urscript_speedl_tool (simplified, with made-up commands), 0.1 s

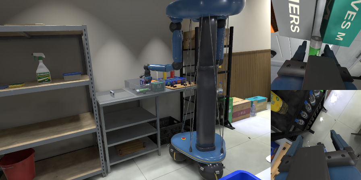R 1003 180 2024, 18 91 38, 90 0 -43, 94. L 116 377 1761, 0 100 0, 37 0 -93, 59. Base. Camera 1234, -2 22 98, 100 7 0

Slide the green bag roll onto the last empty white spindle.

right: speedl(in_tool([0.000, 0.000, 0.000, 0.00, 0.00, 0.00]), a=5)
right: rq_move(0)
left: speedl(in_tool([0.000, 0.000, 0.079, 0.00, 0.00, 0.00]), a=5)
left: rq_move(94)
set_base([0.000, 0.000, 0.00])
